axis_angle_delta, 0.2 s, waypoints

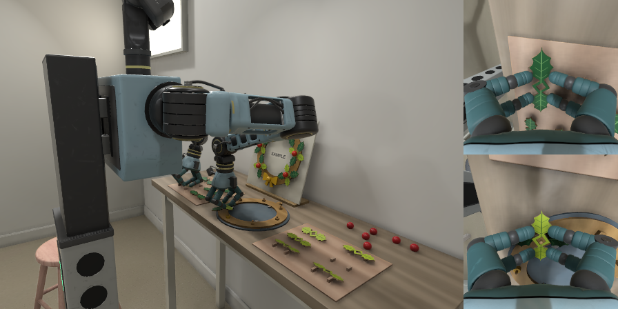R 326 19 3, 0 1 -100, 99 14 0, 16, tips 19 -15 108, 19 17 109, -19 15 109, -19 -16 108. L 311 303 -2, -32 0 -95, 94 8 -32, 19, tips 19 18 109, 19 -18 110, -19 -18 109, -19 17 109. Base. Camera -178 -749 397, 56 80 -22, 82 -57 1

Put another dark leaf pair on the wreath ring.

right position: 0.0 -0.1 1.0; gripper: 2.5; thumb: 0.0 -0.4 0.0; index: 0.0 0.5 0.0; middle: 0.0 0.5 0.0; ring: 0.0 -0.4 0.0
left position: 0.0 0.0 -0.2; rotation: 0.03 0.98 -0.17 0.1; gripper: 1.7; thumb: 0.0 0.1 0.0; index: 0.0 0.0 -0.1; middle: 0.0 0.0 -0.1; ring: 0.0 -0.4 0.1
base: 0.0 0.0 0.0
